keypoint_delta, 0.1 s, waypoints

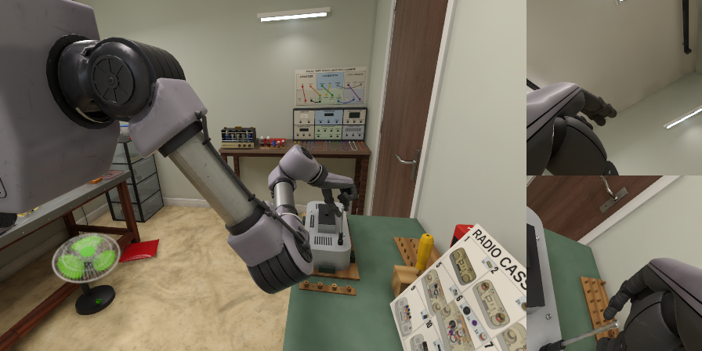R 224 384 702, 31 94 -16, 84 -18 52, 10, tips 15 29 124, 22 64 126, 5 43 74, -11 40 66, -27 38 60. L -608 209 745, 31 16 94, 1 98 -18, 96, tips 15 12 123, 26 -105 124, 5 -106 125, -16 -106 122, -40 -102 103. Base. Camera 590, -1 35 94, 100 4 0

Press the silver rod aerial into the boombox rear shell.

R499471499498501499505499504t500500500i500500500m500500500r500501500l500500500 L500500500i500500500m500500500 B500500500
